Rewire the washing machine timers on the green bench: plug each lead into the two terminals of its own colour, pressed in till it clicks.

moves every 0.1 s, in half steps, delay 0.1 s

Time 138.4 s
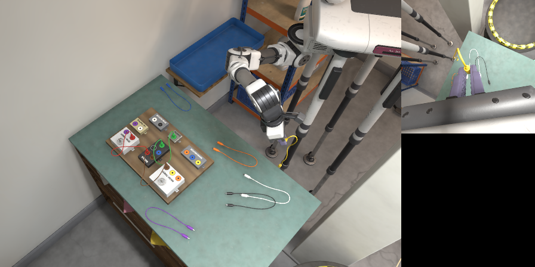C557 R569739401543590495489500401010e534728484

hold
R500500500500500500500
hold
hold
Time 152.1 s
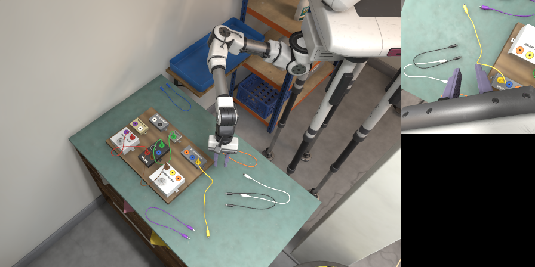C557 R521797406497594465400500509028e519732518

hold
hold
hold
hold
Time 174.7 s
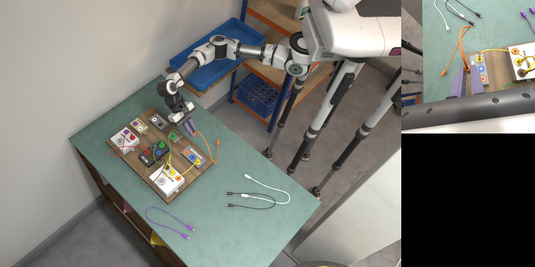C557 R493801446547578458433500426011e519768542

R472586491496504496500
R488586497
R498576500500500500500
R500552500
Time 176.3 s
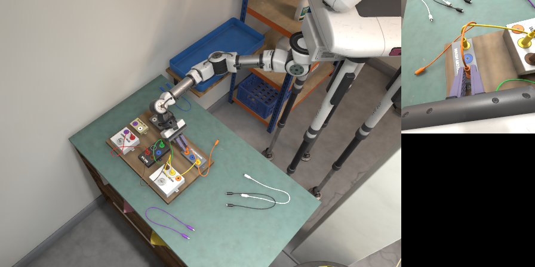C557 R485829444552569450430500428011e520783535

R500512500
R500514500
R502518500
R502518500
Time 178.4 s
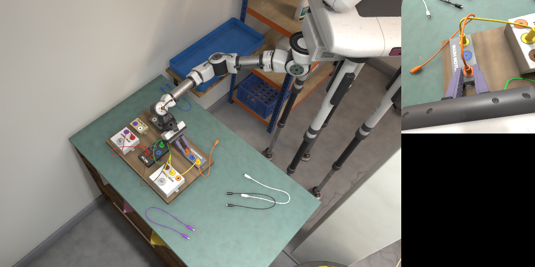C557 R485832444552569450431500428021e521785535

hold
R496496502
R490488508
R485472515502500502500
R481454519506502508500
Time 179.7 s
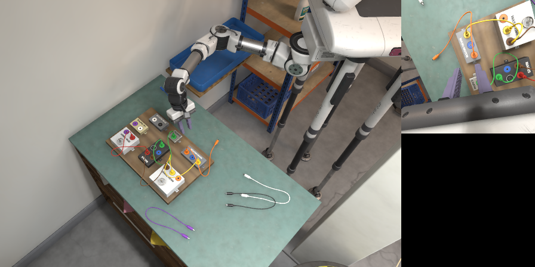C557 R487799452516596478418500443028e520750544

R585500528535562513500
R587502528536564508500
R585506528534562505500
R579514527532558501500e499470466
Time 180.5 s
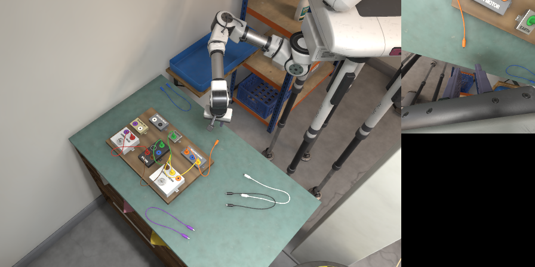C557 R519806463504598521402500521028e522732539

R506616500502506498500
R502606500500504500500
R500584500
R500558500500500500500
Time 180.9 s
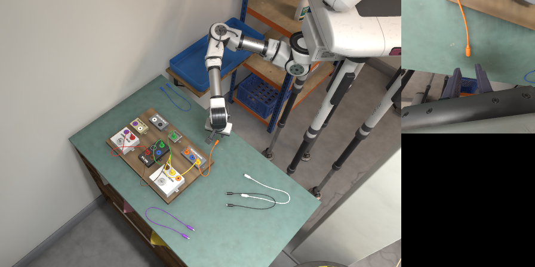C557 R521829463507597525404500528028e518744534

R500532500
hold
hold
hold
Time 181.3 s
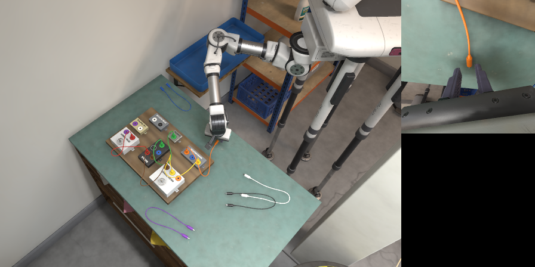C557 R522838463507597525404500528028e517748533

R498502500504500500500
R498506498510502498500
R498508498514502495500
R496510500516502495500
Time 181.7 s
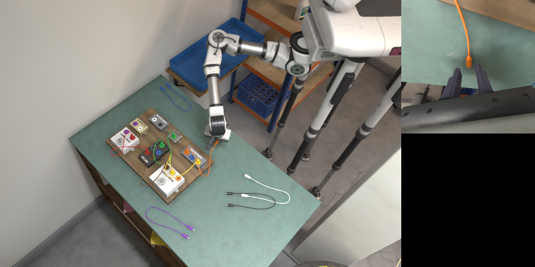C557 R521838463508596528404500529028e517749531

R496510500516504495500
R498508500514504495500
R498508500514502495500
R496508500514502495500
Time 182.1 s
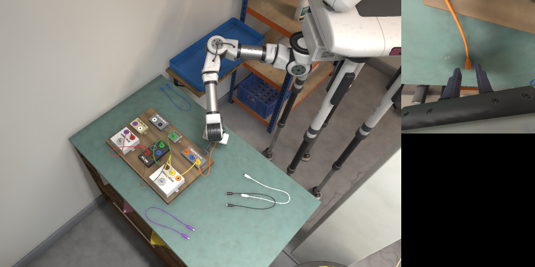C557 R521840463512592537405500531028e516751524

R496508500514502495500
R498508500510502496500
R500510500
R500512500
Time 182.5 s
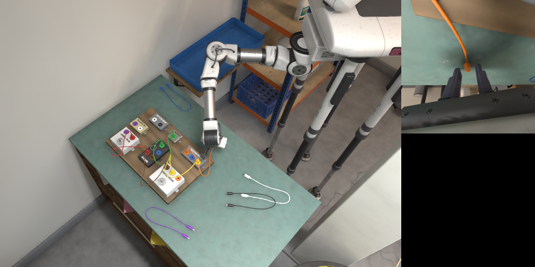C557 R520842463516587547405500532028e515753518

R500512500
R500512500
R500512500
R500500500
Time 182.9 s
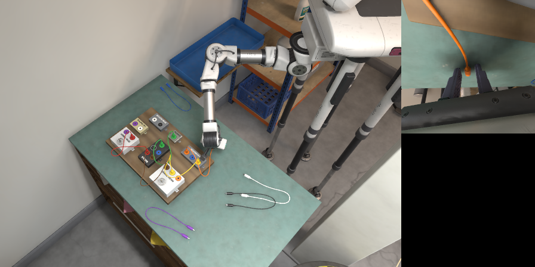C557 R520844463516587547405500532028e515754517

hold
R500500500500500500500
hold
hold
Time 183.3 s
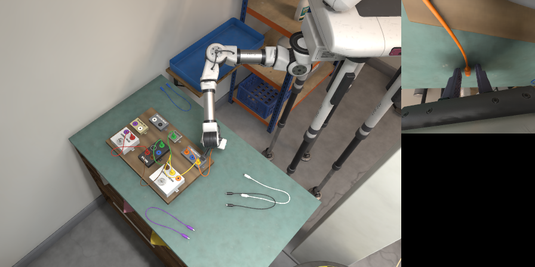C557 R520844463516587547405500532028e515754517

hold
R500500498500500500472
hold
hold
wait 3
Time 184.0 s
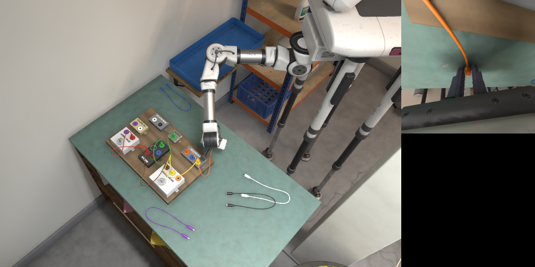C557 R520844463516587547405500532011e515754517

R500498500
R500488500
R500472500498500502500
R500448500492500502500
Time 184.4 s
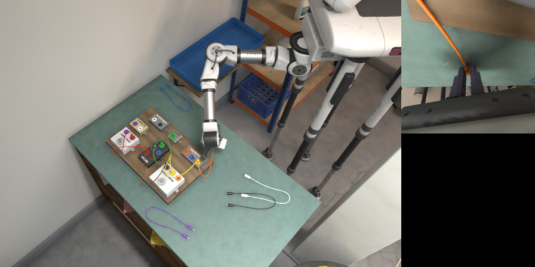C557 R520842463516587547405500532010e515754517

R500422502486500505500
R500396502478502507500
R500380502470504511500
R498380498463508514500
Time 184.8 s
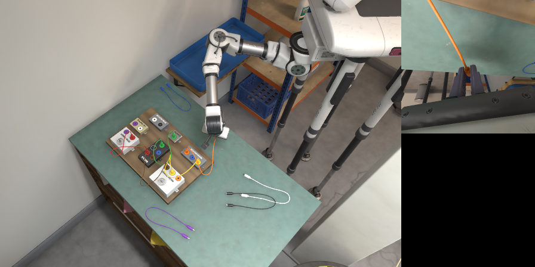C557 R520827463513592537406500533010e517743526

R496390492459512516500
R487416481457520518500
R477442467457528520500
R466470451457538524500
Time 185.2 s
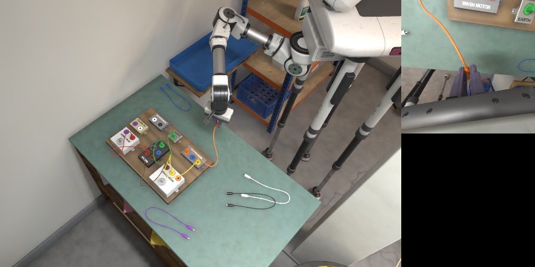C557 R518802460501600504410499544010e524731545

R455490440455546528500
R449500432457550534500e498506502
R445502428462552538500e489502476
R439504418466552541500e478500443
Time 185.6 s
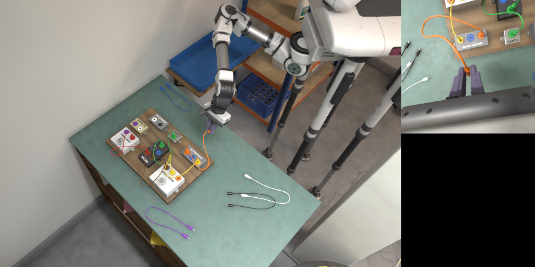C557 R509799449479596479428499569010e527730550

R432504413470550543500e468508413
R424502405474548543500
R420502399478544541500
R422510401486536537500
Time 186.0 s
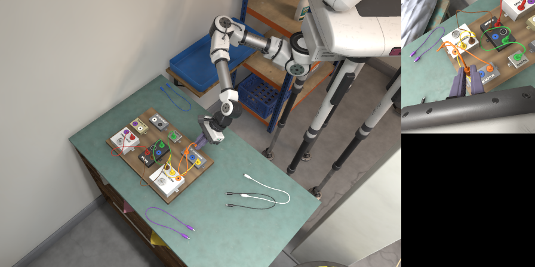C557 R495800431443578474458500591010e521732533

R428522409491528528500
R443546430495518518500
R460570452499510512500
R479580473e498548454
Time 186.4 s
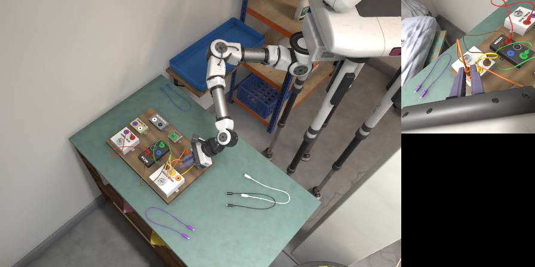C557 R479807411423562483479501598010e517742508

R494580490
R498562500
R500538500
R500518500
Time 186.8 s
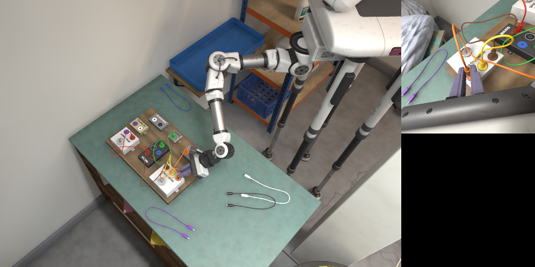C557 R477821409422560484480500598010e516751502

R500506500
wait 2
R498502500
R494504502
R492506502
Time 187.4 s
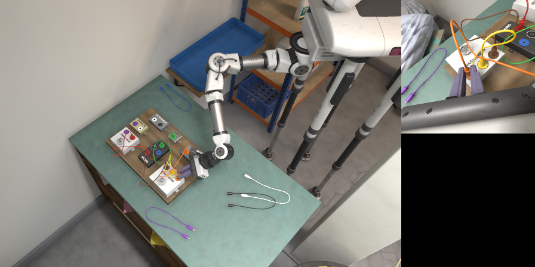C557 R477823408422560484480500598010e516753501

R494508502
R498510500
R500512500
R500512500
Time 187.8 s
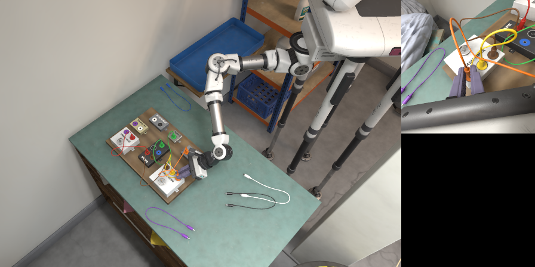C557 R476824409422560484480500598010e516754501

R500512500
R500514500
R500516500
R500518500
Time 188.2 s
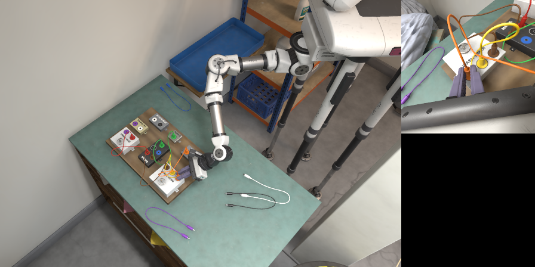C557 R476826409421560484480500598010e516755501

R500520500500502498500
R500520500
R498524500
R498528500
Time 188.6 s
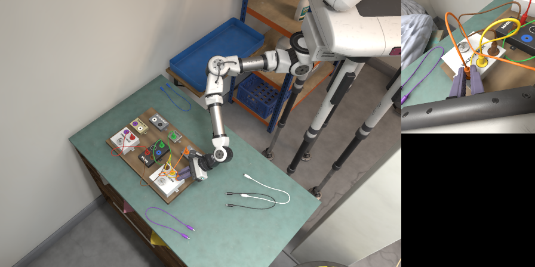C557 R476827409421559485481500598010e516756500

R498534500
R500536500
R498504498502500496500
hold
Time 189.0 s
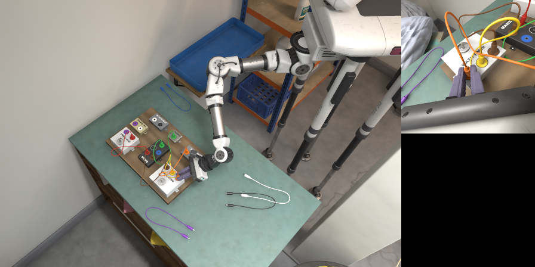C557 R476827409419557485481500598011e517757500

R498504500500500496500
hold
hold
hold
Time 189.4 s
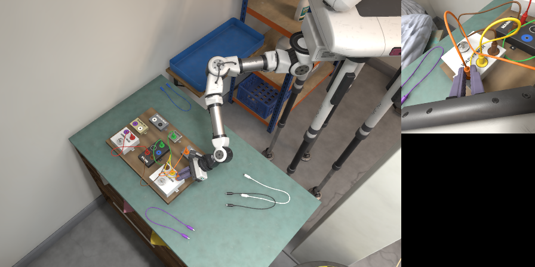C557 R476828409421559485481500598010e516757500

R500502500
hold
hold
hold
R500500500500500500500
hold
hold
hold
R500500500500500500511
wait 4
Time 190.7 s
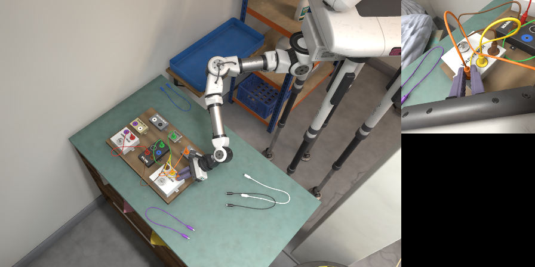C557 R476828409421559485481500598019e516757500

hold
R502500500
R508496502500500498500
R518486503500498496500
R526466505502498490500
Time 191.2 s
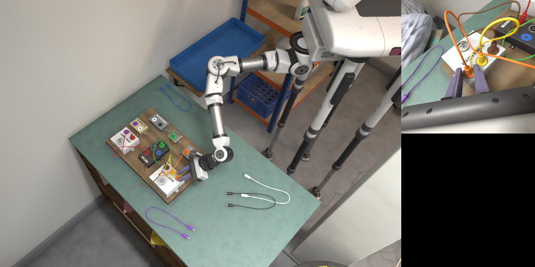C557 R477827409421560485481500598021e516756501

R530448507505500480500
R528426507509500468500
R524414505510498456507
R518414497512490449500
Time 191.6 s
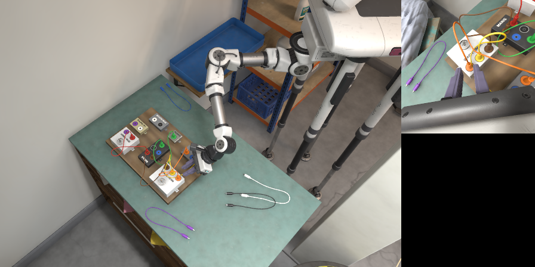C557 R483814410434574487480500598021e516749504

R515424487514476449500
R521446481514460457500
R533470477515448467500
R547490476513438475500
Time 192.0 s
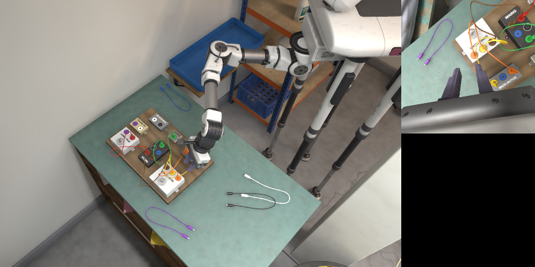C557 R488800407466593485459500591028e517742506

R557500480513432481500
R563502483513428487500
R566502487516428489500
R564502489518430489500
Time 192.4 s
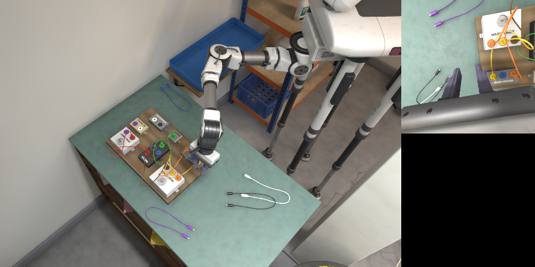C557 R499799403485597483424500565028e517744503

R562502491518430491500
R560504494518428495500
R556506494520428497500
R550512494520430501500
